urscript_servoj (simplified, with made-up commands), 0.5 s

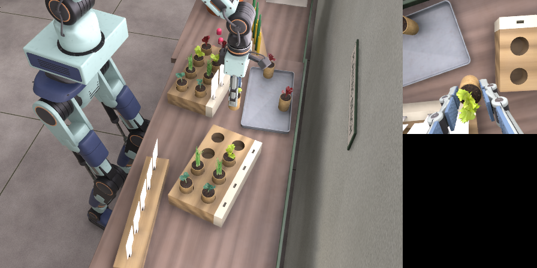R joints 2 35 8 98 -6 47 0, 544 39 136, 0 1 -100, 15 -99 -1, 36. Torso joints 398. Camera 823 -858 1091, -25 58 -77, 92 40 0
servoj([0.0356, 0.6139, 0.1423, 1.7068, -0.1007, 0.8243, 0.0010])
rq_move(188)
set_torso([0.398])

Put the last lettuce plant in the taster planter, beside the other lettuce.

servoj([0.2589, 0.5771, 0.1229, 1.7035, -0.0880, 0.8610, -0.2468])
rq_move(189)
